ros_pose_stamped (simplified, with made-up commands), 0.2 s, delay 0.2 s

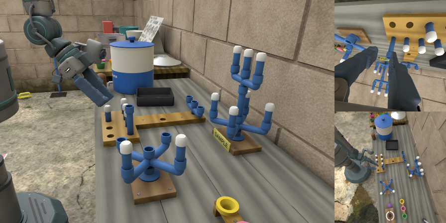R 372 -441 146, 50 -43 -76, 65 76 0, 32. Camera 101 -1097 401, 56 73 -40, 80 -60 2
pose: {position: {x: 0.3717, y: -0.4406, z: 0.1455}, orientation: {x: 0.325, y: 0.879, z: -0.122, w: 0.328}}
gripper: {position: 0.0316}

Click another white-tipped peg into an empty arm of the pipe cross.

pose: {position: {x: 0.4012, y: -0.3529, z: 0.1209}, orientation: {x: 0.290, y: 0.890, z: -0.111, w: 0.334}}
